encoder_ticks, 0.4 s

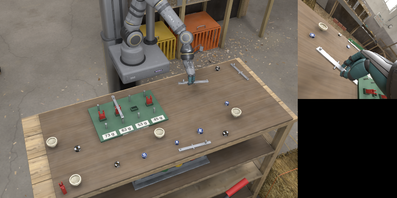R joints -93 10 -63 120 -32 35 73, 439 168 114, -1 1 -100, 96 -29 -1, 7, tips 12 26 105, 21 45 105, 5 46 105. Torso joints 532. Base. Camera 1423 -440 1160, -65 26 -72, 37 93 -1
985,2161,1332,3412,1680,2443,2882,7,12,26,105,21,45,105,5,46,105,532,0,0,2048

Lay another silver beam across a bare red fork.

1130,2167,1258,3402,1708,2470,2875,0,15,49,96,18,36,101,5,38,101,532,0,0,2048
